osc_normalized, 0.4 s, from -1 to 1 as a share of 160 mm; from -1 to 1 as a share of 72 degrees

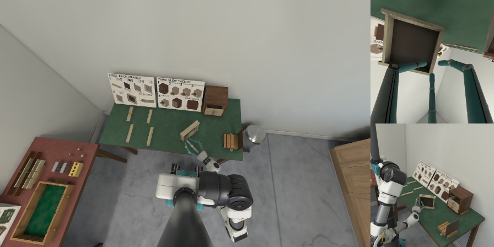R 343 23 119, 66 74 -9, -70 66 26, 36, tips 0 -25 200, 22 12 200, -21 12 200. Base. Camera 31 0 1180, 40 5 -92, 12 -99 0

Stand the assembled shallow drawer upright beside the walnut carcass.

[-0.048, 0.012, -0.105, -0.120, -0.067, 0.010, 0.58, 0.000, 0.000, 0.000, 0.000, 0.000, 0.000, 0.000, 0.000, 0.000, 0.000, 0.000, 0.000]
